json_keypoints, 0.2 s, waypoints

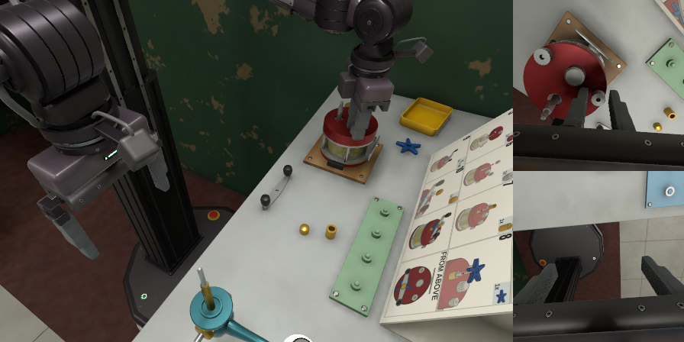R 209 -243 177, 0 0 -100, 0 -100 0, 110. L 384 155 110, 0 0 -100, 58 -81 0, 27. Base. Camera 485 -369 489, -39 60 -70, 86 51 -3
{"right": {"points": [209.3, -243.5, 297.2, 209.4, -178.4, 177.3, 209.4, -308.4, 177.2]}, "left": {"points": [383.8, 154.2, 230.4, 397.1, 135.8, 110.3, 370.0, 173.7, 110.5]}, "base": [0.0, 0.0, 0.000]}

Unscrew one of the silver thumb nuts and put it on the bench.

{"right": {"points": [208.9, -243.5, 297.2, 209.0, -178.5, 177.2, 209.1, -308.5, 177.2]}, "left": {"points": [383.5, 154.4, 231.0, 386.3, 131.8, 110.9, 380.6, 178.1, 111.1]}}
